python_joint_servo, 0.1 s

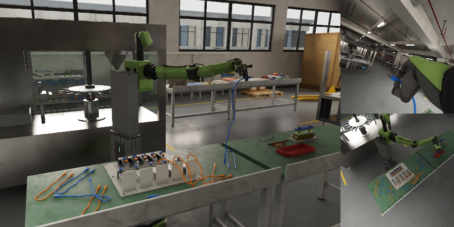R joints 15 92 46 -96 95, 130 -884 1444, -40 -58 -71, -70 -31 65, 0, tips 19 36 106, 19 56 108, 7 45 62, -10 43 55. Torso joints 895. Base. Camera -1325 -1681 1629, 69 68 -24, 70 -71 1
arm.servo_j([0.264, 1.604, 0.806, -1.668, 1.663])
arm.gripper.move(0.000)
arm.move_thumb(0.019, 0.036, 0.106)
arm.move_index(0.019, 0.056, 0.108)
arm.move_middle(0.007, 0.045, 0.062)
arm.move_ring(-0.010, 0.043, 0.055)
torso.move(0.895)
base.move(0.000, 0.000, 0.000)

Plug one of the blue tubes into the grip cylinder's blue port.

arm.servo_j([0.265, 1.604, 0.807, -1.669, 1.662])
arm.move_thumb(0.020, 0.048, 0.100)
arm.move_index(0.022, 0.043, 0.098)
arm.move_middle(0.007, 0.046, 0.061)
